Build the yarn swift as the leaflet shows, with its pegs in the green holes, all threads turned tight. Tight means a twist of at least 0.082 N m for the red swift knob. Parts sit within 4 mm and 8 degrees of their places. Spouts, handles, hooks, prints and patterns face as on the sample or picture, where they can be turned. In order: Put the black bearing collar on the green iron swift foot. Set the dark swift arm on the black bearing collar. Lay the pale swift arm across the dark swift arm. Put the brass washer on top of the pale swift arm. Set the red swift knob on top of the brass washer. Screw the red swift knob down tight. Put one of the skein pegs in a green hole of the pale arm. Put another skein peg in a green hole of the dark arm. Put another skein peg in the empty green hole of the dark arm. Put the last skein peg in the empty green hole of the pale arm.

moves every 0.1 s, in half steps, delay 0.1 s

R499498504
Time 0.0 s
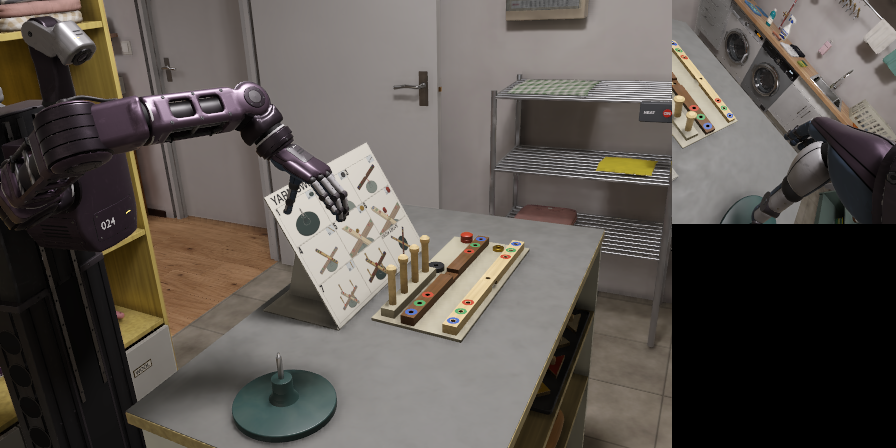C522 R485591487500600500595500468081t513490603i518589604m503590605r489590602l476588586e407546455

B499496498
B496487492
R496500499 B491474485
B487462478
B483452473
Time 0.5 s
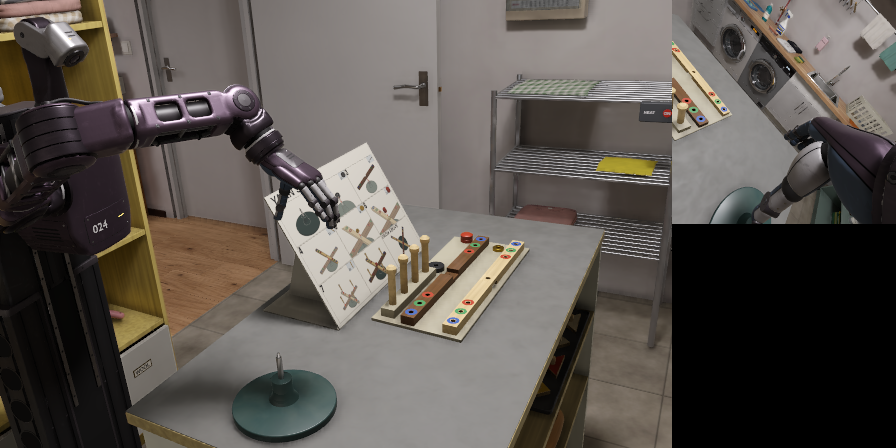C522 R480591478499600499594500465081t513490603i518589604m503590605r489590602l476588586e402546449

B481446469
B480444468
B480446468
B482449470
B485457475
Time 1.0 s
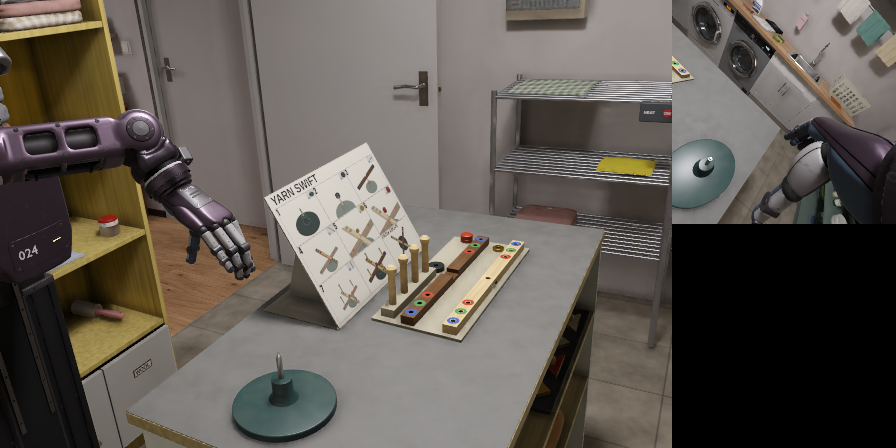C522 R450591439500600500589500454081t513490603i518589604m503590605r489590602l476588586e371546421

B488466481
B492478487
B497491495
B500497503
B501495510
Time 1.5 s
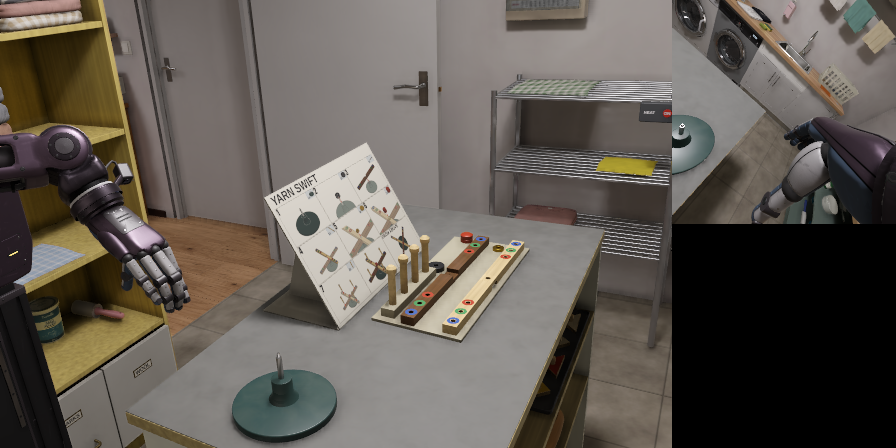C522 R436591424500600500587500450081t513490603i518589604m503590605r489590602l476588586e354546408

B500489517
B500484524
B500479531
R498498502 B501474538
B501471544
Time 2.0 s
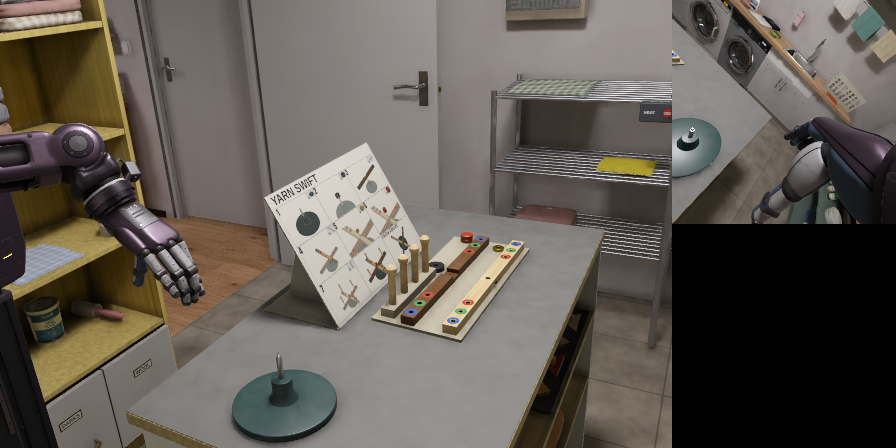C522 R439591428500600500590500457081t513490603i518589604m503590605r489590602l476588586e357546405

B502467549
B502463556
B502460561
B502457566
B503455569
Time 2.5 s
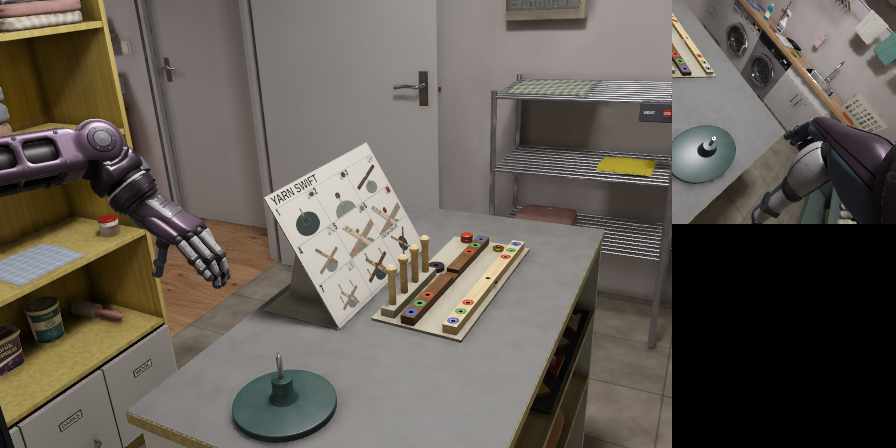C522 R445591436500600500597500477081t513490603i518589604m503590605r489590602l476588586e369546398

B504452573
B504450577
B504448580
B504445583
B504444584
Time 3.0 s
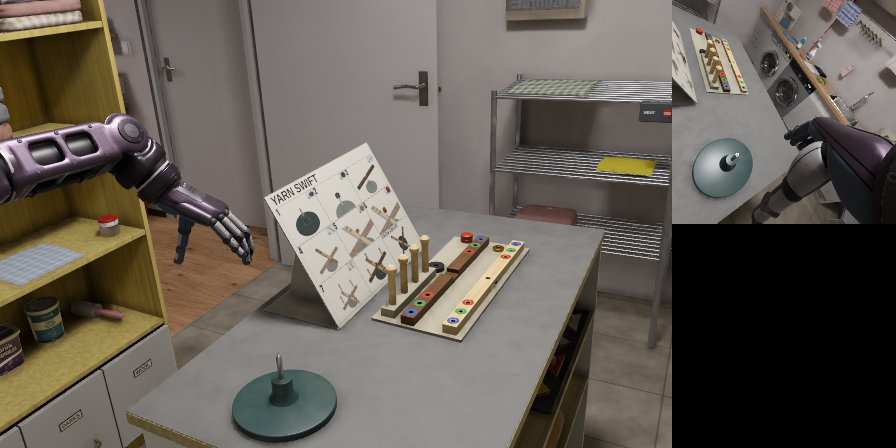C522 R450591450500600500600500505081t513490603i518589604m503590605r489590602l476588586e388546392

B504445585
B504444586
B505444586
B505444585
B504446582
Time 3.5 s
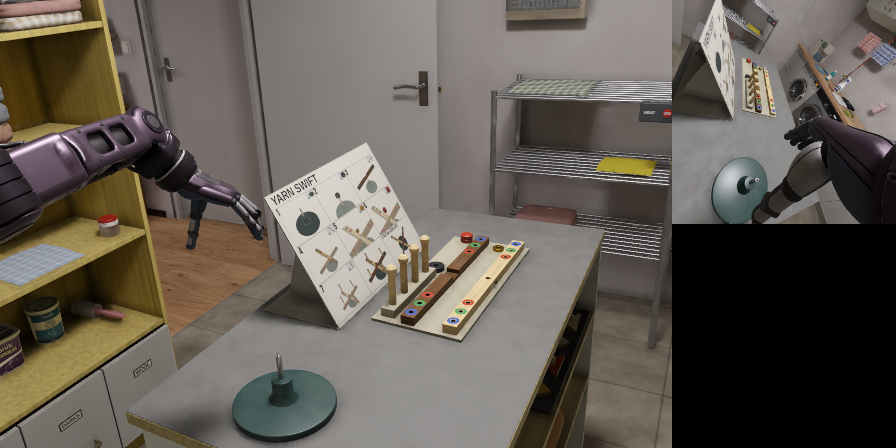C522 R451591466500600500593500536081t513490603i518589604m503590605r489590602l476588586e410546391

B504447580
B504448580
B504450577
B503453573
B503456568
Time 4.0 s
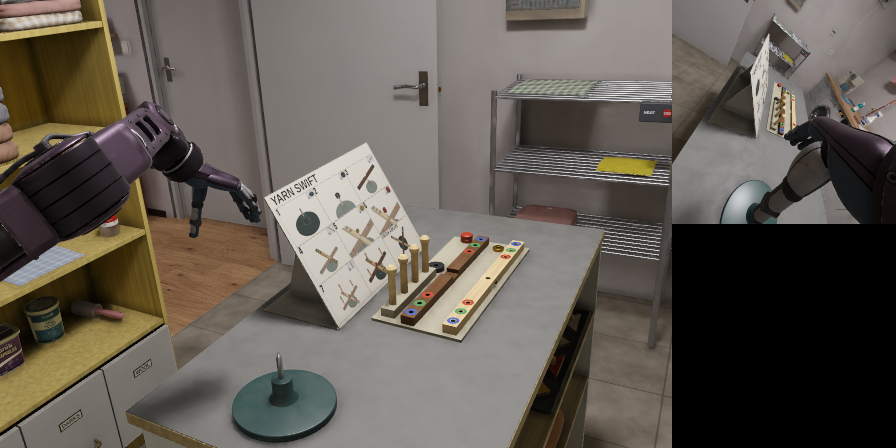C522 R447591481500600500579500562081t513490603i518589604m503590605r489590602l476588586e430546397

B502458564
B502462558
B501465553
B501470546
B501473541
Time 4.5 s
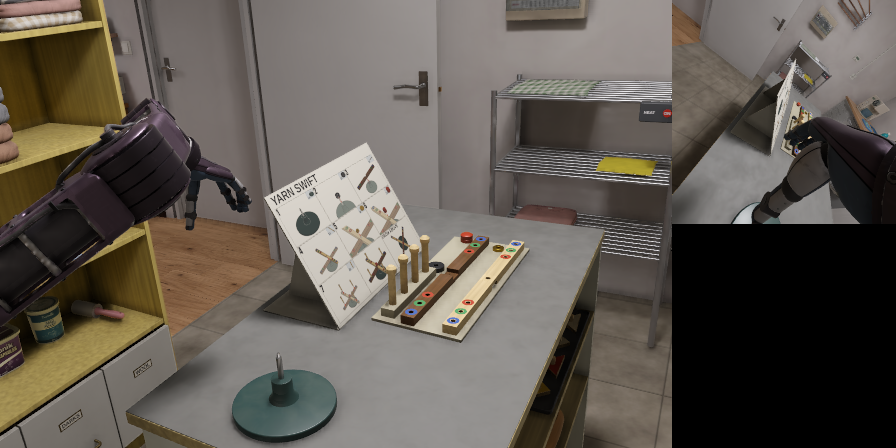C522 R441591491500600500563500578081t513490603i518589604m503590605r489590602l476588586e444546406

B501477534
B500482528
B500486521
B500491514
hold
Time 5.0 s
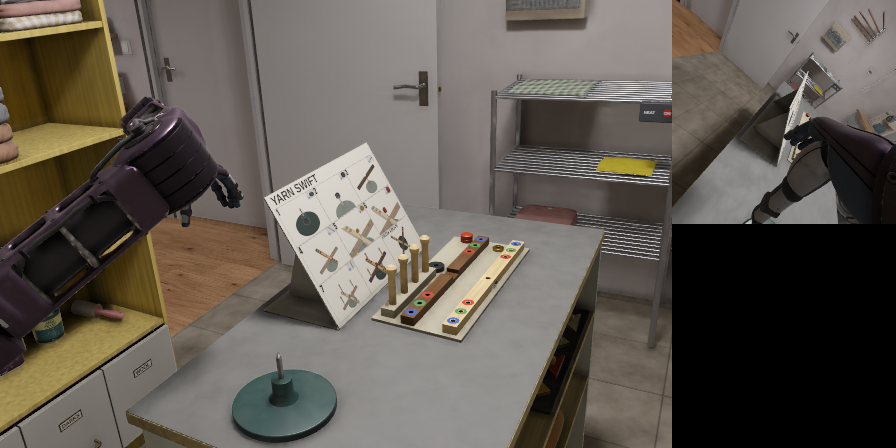C522 R438591495500600500554500584081t513490603i518589604m503590605r489590602l476588586e450546412

B500497501
B500493500
B500487500
B500480500
B500474500
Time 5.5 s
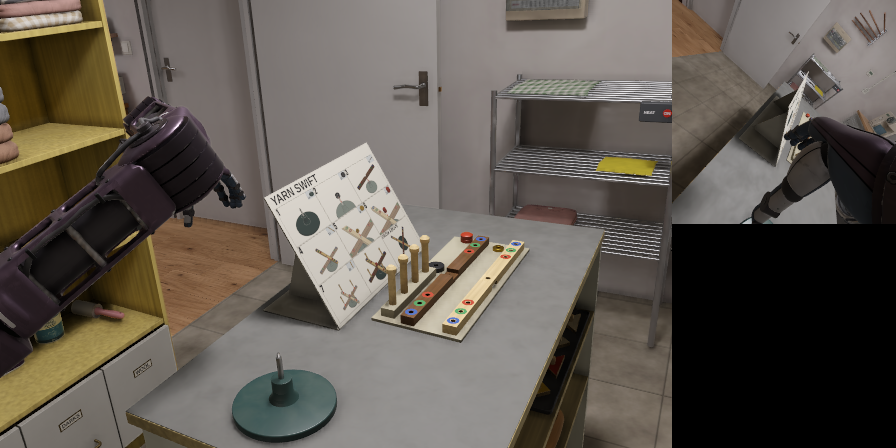C522 R440591494500600500554500584081t513490603i518589604m503590605r489590602l476588586e453546411

B500468500
B500463500
B500457500
B500453500
B500448500
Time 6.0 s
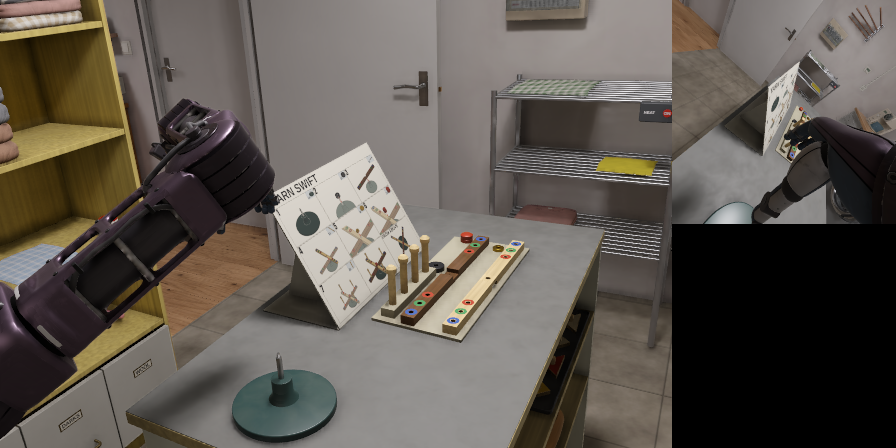C522 R457591483500600500554500584081t513490603i518589604m503590605r489590602l476588586e468546401

B500444500
B500441500
B500438500
B500436500
B500434500
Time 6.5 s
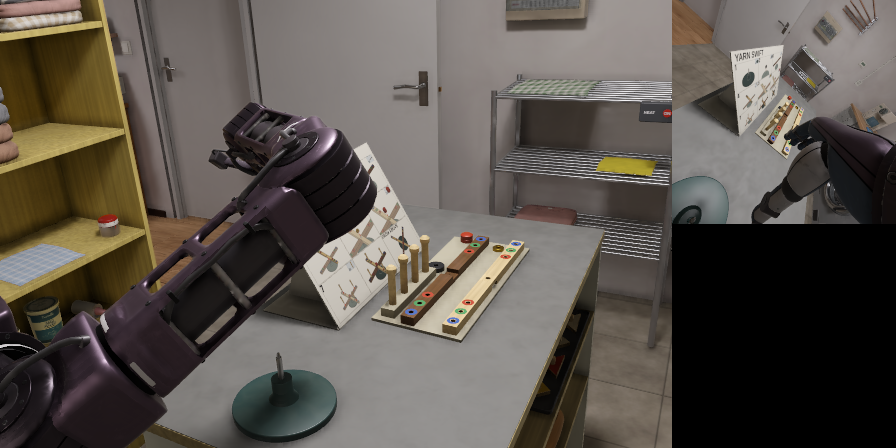C522 R483591466500600500554500584081t513490603i518589604m503590605r489590602l476588586e493546385

B500434499
B500434499
B500433500
B500434500
B500434500
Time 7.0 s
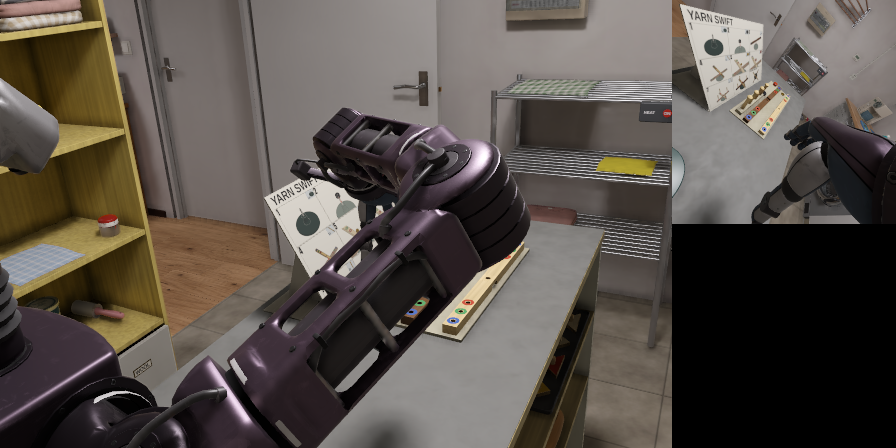C522 R514591447500600500554500584081t513490603i518589604m503590605r489590602l476588586e524546366

B500437500
B500439500
B500443500
B500446500
B500451500
